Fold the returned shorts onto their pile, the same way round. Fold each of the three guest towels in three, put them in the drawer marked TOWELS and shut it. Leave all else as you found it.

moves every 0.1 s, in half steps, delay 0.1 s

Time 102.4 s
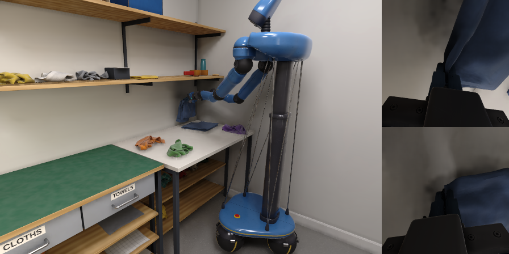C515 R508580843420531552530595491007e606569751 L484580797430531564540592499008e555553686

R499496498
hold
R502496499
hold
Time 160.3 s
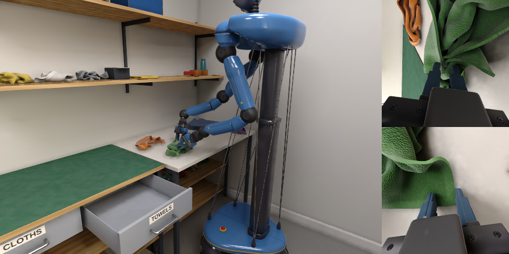C515 R478647664482595474418500557036e560556672 L478636618424557532553582478020e581566560

L500500500500500500493
L500498500500500500495
hold
hold
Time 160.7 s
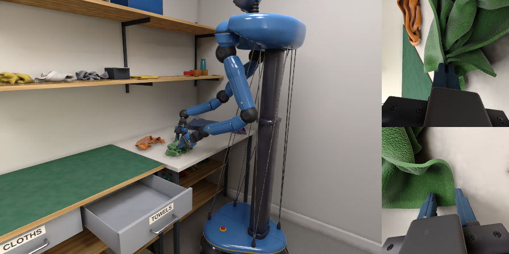C515 R478647664482595474418500557036e560556672 L478636618424557532553582478004e581566560

L500500500
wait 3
R502504499
hold
R502504499
hold
hold
R502506499500500500490
R502506499500500500490
R502504499500500500490
hold
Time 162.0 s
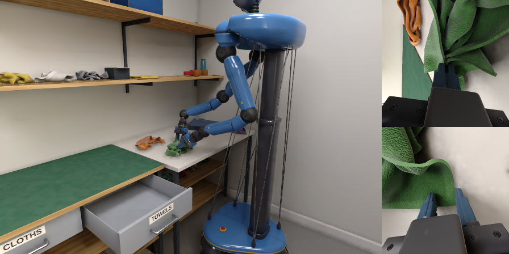C515 R478647663482595475418500557036e559555672 L478636618424557532553582478004e581566560

R502506499500500500490
R500506500500500500490
hold
hold
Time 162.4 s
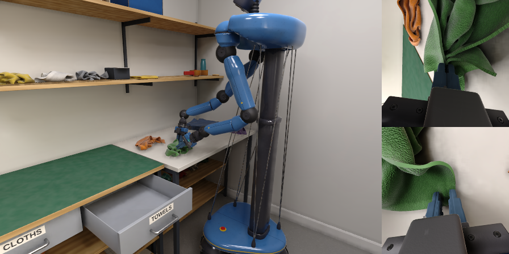C515 R478647663482595475418500557016e559555672 L478636618424557532553582478004e581566560

R502504499500500500492
R502504499500500500492
hold
R502506499
hold
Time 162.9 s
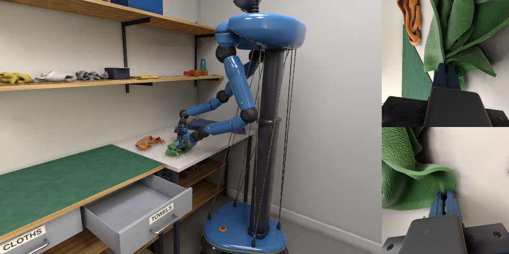C515 R478647663482595475418500557008e559556672 L478636618424557532553582478004e581566560

hold
hold
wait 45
R505488504504500502500 L499484506501502497500
R510472508505502504500 L499468510500504496500
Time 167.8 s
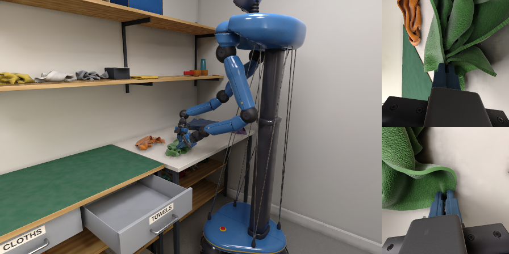C515 R478646663482595475418499557007e559555672 L478636618425557532553582478004e581566560

R512462511506502506495 L500462512500504496500
R512458511507502507500 L502462511501504494500
R512460511507502507500 L502462511501504494500
R512460511507502507500 L500462512500504496500
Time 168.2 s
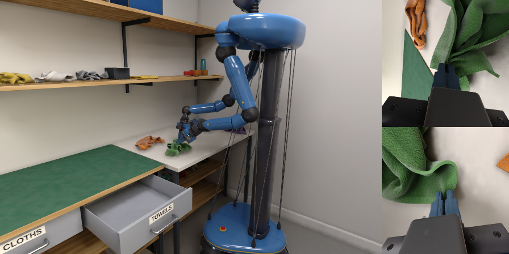C515 R480638666477595480419493558007e570563671 L478627621428560535556580476004e583565559

R514460515508500509500 L498464516501506497500
R519458519511502510500 L496466519503506498500
R522456524511502510500 L497464521503506498500
R522456524511502510500 L500464522502506496500
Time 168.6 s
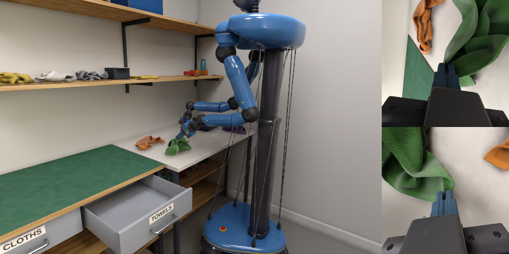C515 R484629669471595487421483558004e580567670 L478619625431562538557579475004e583565559

R524456522511502510500 L500464522502506496500
R524456522512502511500 L499464520
R522456524512504511500 L499466520502504499500
R521456522514504510500 L499464520502506496500
